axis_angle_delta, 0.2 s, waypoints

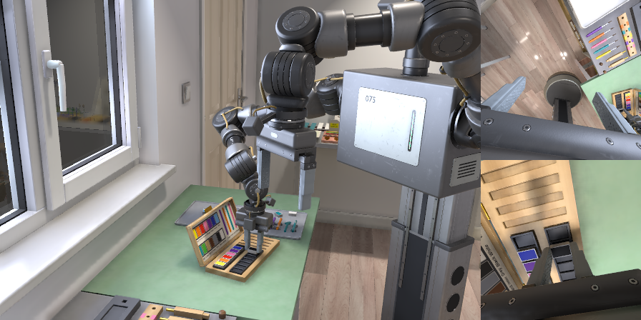R 310 -332 47, 0 0 -100, -52 85 0, 30. L 598 177 457, 0 0 -100, 0 -100 0, 110. Base. Camera 1090 809 756, -51 -81 -29, -85 53 2

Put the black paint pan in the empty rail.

right position: 0.0 0.0 -0.6; rotation: 0.14 0.37 0.92 0.1; gripper: 2.7
left position: 0.0 0.0 0.0
